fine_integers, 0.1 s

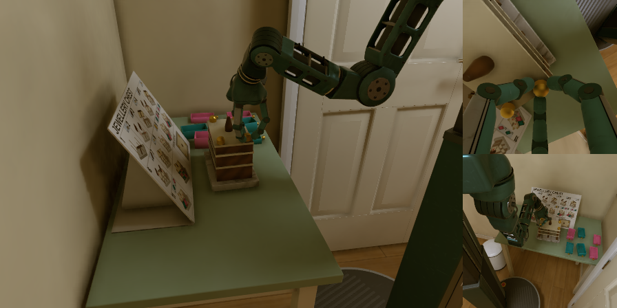R 306 320 955, 0 0 -100, -100 4 0, 21, tips 0 -17 153, 17 10 153, -16 9 153. Base. Camera -321 776 1331, 73 -48 -49, -55 -83 -1
30568,31991,95523,21755,-22595,-13,2080,0,-1746,15253,1707,985,15310,-1639,946,15299,0,0,0

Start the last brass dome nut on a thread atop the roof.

30570,31997,95515,26501,-16776,7,2655,0,-2046,15153,2007,1185,15210,-1939,1146,15199,-7,0,-1
